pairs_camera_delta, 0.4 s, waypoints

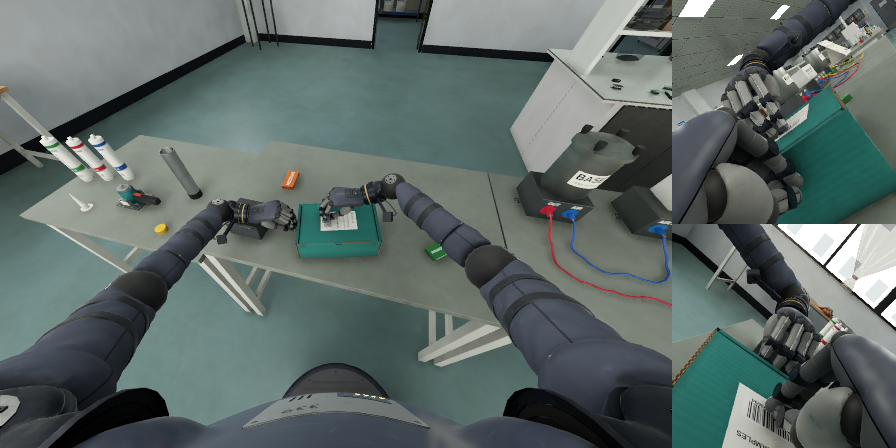R -27 -17 709, -50 55 67, -86 -29 -41, 0, tips 13 49 121, 21 53 126, 4 54 126, -13 49 121, -28 53 110. L -143 13 729, 67 44 60, -74 43 51, 0, tips 15 -43 124, 21 -53 126, 4 -50 125, -12 -51 121, -28 -53 109. Base. Head 0 52. Camera 641, 0 -62 -78

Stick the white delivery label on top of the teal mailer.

R: position x=-15 y=-1 z=-2 rotation rx=+0.1 ry=+0.5 rz=+0.6 thumb thumb_x=+3 thumb_y=+1 thumb_z=+0 index index_x=-1 index_y=-7 index_z=-2 middle middle_x=+0 middle_y=-3 middle_z=-2 ring ring_x=+0 ring_y=+0 ring_z=+0 little little_x=+1 little_y=+0 little_z=+0 | L: position x=-8 y=-3 z=-3 rotation rx=-0.3 ry=+0.4 rz=+0.4 thumb thumb_x=+0 thumb_y=-3 thumb_z=-1 index index_x=+0 index_y=+3 index_z=-1 middle middle_x=+0 middle_y=+1 middle_z=+0 ring ring_x=+0 ring_y=+0 ring_z=+0 little little_x=+0 little_y=-1 little_z=+0 | base forward=+0 left=+0 turn_left=+0.0 | head pan=+0.0 tilt=-0.2
